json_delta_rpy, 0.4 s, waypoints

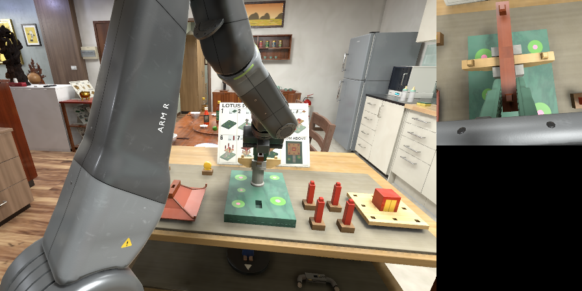R 568 -242 1023, 53 -1 -85, -2 -100 0, 17. Base. Camera -97 -183 1299, 93 11 -34, 11 -99 0

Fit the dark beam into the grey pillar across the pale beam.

{"arm": {"position": {"x": 0.1, "y": 0.1, "z": -9.4}, "rotation": {"roll": 0.0, "pitch": -0.1, "yaw": 0.0}, "grip": 0.00}, "base": {"forward": 0.0, "left": -0.1, "turn_left": 0.0}}
